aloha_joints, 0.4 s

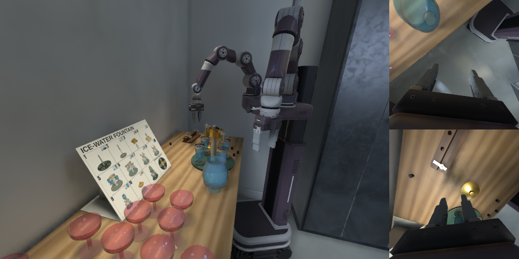R joints -3 30 36 86 1 29 -100, 455 -163 191, -2 1 -100, -98 -21 1, 34. L joints 50 15 33 109 0 22 60, 269 436 242, 1 1 -100, -94 -34 -1, 73. Torso joints 846. Base. Camera 622 1030 507, -12 -95 -30, -99 12 1
[0.870, 0.260, 0.582, 1.902, 0.000, 0.386, 1.042, 0.78, -0.057, 0.531, 0.625, 1.497, 0.024, 0.503, -1.749, 0.36, 0.846, 0.000, 0.000, 0.000]

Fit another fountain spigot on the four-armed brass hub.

[0.870, 0.259, 0.582, 1.903, -0.001, 0.385, 1.044, 0.78, 0.091, 0.793, 0.560, 1.253, 0.015, 0.542, -2.566, 0.36, 0.846, 0.000, 0.000, 0.000]
